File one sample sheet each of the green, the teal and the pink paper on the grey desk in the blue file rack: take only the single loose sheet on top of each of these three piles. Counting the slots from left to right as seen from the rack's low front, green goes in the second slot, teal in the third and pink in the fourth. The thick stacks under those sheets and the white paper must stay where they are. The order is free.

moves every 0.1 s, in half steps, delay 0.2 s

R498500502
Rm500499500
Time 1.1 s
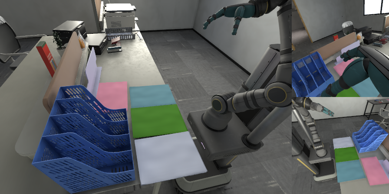C544 R562540370440557444432501574080t513490603i518589604m503590605e620580336

Ri498500500m500484499
Ri496500500m500463488
Ri496500500m501453468
Ri497500500m502465463
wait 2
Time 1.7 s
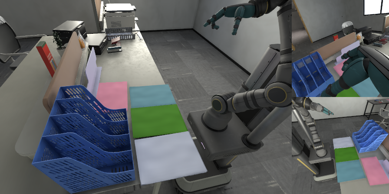C544 R562540371440557444432501574064t513490603i514589604m504545584e620580336

Rm500499494
Rm500500496
R490508504t500506501i500495501
R478522510t500511501i500489501
R460542516500498500500t500508501i500492501
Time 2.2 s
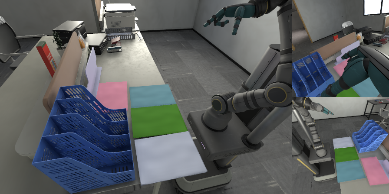C544 R562540371440557444432501574060t513490603i513588604m505536563e620580336

R442562524t500505500i500494500
R428578530500496500500t500505500i500496500
R418592533500496500500t500506501i500494501m500500499e492512482
R414598535500496500500t501521499i501479499m500500498e490510486
R412602537500496500500t500505500i500494500m500500499e488504492
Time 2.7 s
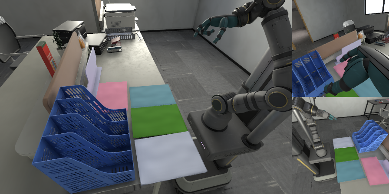C544 R553551374441557443431501572042t513501605i513576605m505536563e621582333

R412602537t501516498i501485498m500500498e490498500
R412604537500496500500t499490500i499512500m500500501e490490508
R412604537e488484516
R412606537502496500500e486476526
R412604535e484470534
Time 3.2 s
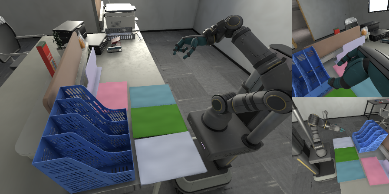C544 R535572382443557441429501570027t513512605i513567606m505536562e619583332

R412604535500496500500i500501500e480464546
R414604535e476458558
R414606535500496502500e470456570
R414606535
R414606535
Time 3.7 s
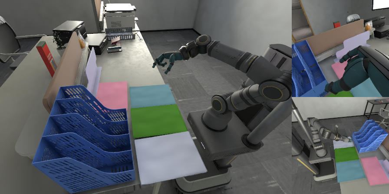C544 R517594389445557439427502568040t512503605i513575606m505536562e615576340

R414606535500498500500
R414606535500496500500
R414606535
R414606535500498502500
R416606535500498502500
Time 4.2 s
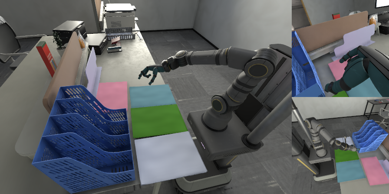C544 R500615396446557437424501566040t512503605i513575606m505536562e606567361

R416606535500498502500
R416608535
R416608533502498500500e421560631
R422602531502498500500
R430590530
